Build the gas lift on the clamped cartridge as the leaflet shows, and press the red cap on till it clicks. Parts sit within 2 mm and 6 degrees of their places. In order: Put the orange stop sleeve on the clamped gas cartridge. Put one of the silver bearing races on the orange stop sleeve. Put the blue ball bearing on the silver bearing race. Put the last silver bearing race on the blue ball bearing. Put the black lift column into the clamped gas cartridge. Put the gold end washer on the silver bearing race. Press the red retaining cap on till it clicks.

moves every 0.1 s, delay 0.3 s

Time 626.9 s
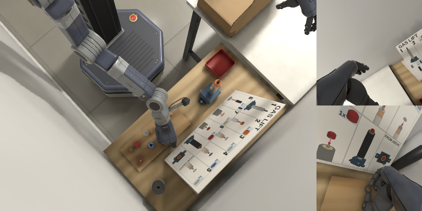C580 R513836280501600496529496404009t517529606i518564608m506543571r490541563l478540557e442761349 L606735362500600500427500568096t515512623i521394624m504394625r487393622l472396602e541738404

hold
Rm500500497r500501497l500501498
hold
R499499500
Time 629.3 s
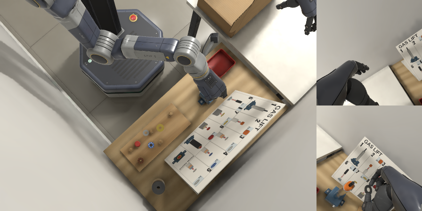C580 R549774316502600498577497436010t517528606i518563608m506544566r490542558l479541553e456756346 L607735362500600500427500568096t515512623i521394624m504394625r487393622l472396602e541738404

hold
hold
hold
hold
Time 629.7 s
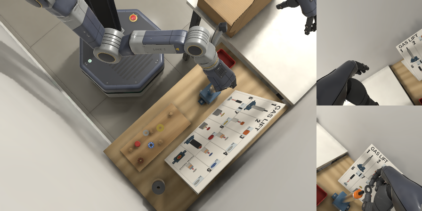C580 R555773322502600497578497438010t517529606i518563608m506544567r490542559l479541554e461753347 L607735362500600500427500568096t515512623i521394624m504394625r487393622l472396602e541738404

hold
R498499500
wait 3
R498505501500500499500
R498510501500500497500
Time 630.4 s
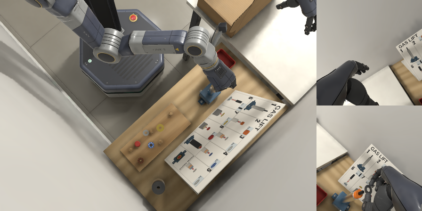C580 R555773322502600498578497438010t517529606i518563608m506544567r490542559l479541554e461754347 L607735362500600500427500568096t515512623i521394624m504394625r487393622l472396602e541738404

R498511501
R499509501499500499500
R499508501
R499506500
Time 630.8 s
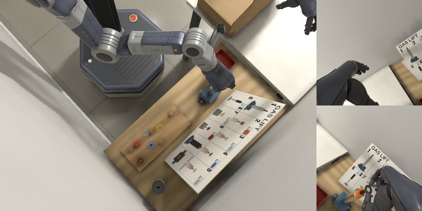C580 R555775322504600498578495438010t517529606i518563608m506544567r490542559l479541554e459755347 L607735362500600500427500568096t515512623i521394624m504394625r487393622l472396602e541738404

R499504500
R499504500
R499506500
R499508500
